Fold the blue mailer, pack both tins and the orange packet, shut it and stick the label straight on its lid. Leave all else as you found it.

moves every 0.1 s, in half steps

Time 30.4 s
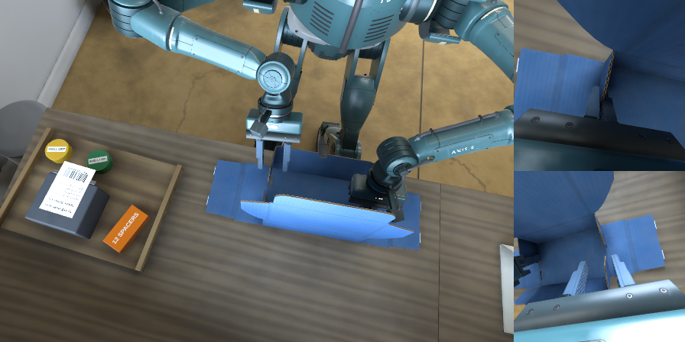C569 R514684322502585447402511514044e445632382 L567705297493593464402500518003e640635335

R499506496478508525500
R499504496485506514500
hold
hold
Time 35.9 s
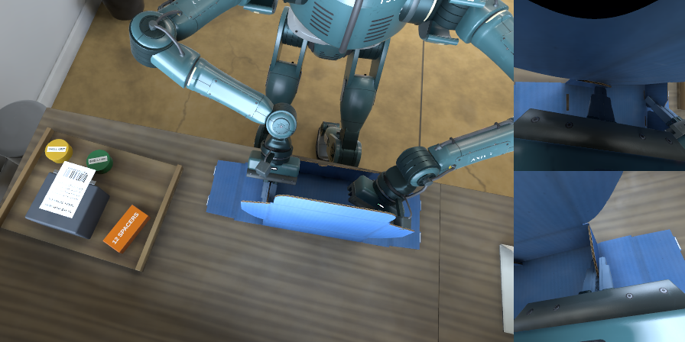C569 R511705306489577437402500518002e452642372 L553698290450577461415464537000e649642338

R499520502 L499498488496500501500
L526488497
L549478503e542482524
L560468500e552480531
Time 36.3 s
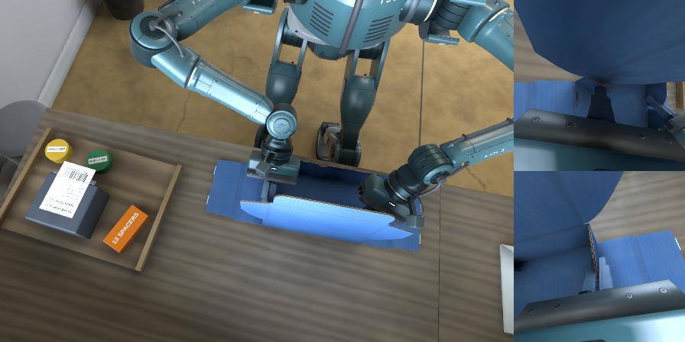C569 R510705306488577437402500518002e452642372 L559694290450576460415464538000e654640340

R501520502 L557460495
L532456520
L512460553503500497500
L523478570514500496500
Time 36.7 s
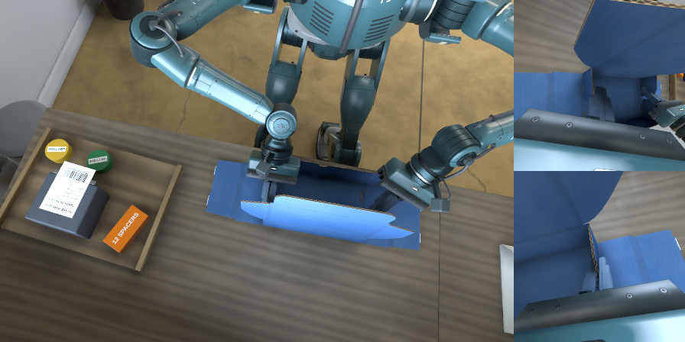C569 R511705306488577437402500518002e452642372 L566685295450577460415464538000e662637346

L548498576526500495500
L560508577531500494500
L560510577531500494500e545504544
L561510579531500494500e544504546
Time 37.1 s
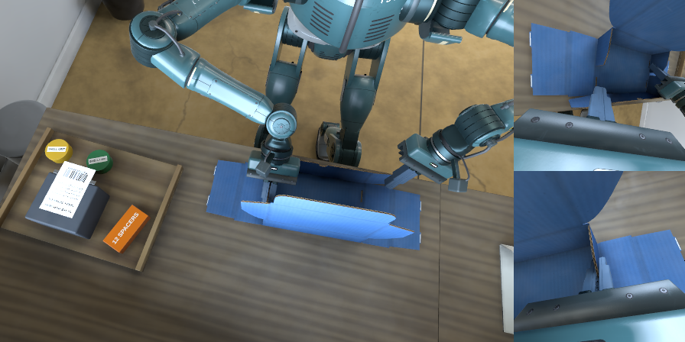C569 R511705306488577437402500518002e452642372 L579686315453586479413460529000e672638355

L556512576531500494500e539508543
L537526560528502495500e524512527
L517544539520502497500e509512510
L499554511512500497500
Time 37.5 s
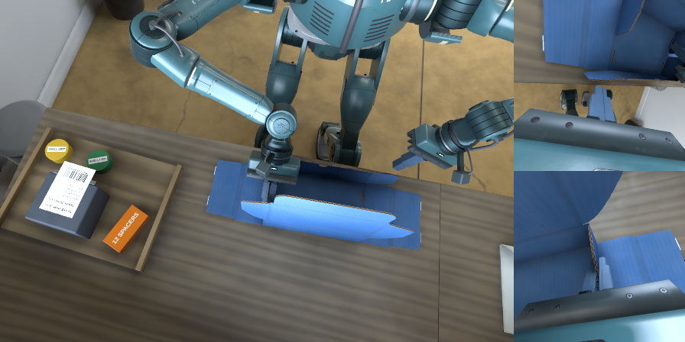C569 R511705306489577437402500518002e452642372 L586693326456590494412458522000e678640361

L487552483
L486530456
L490508441
L483498438
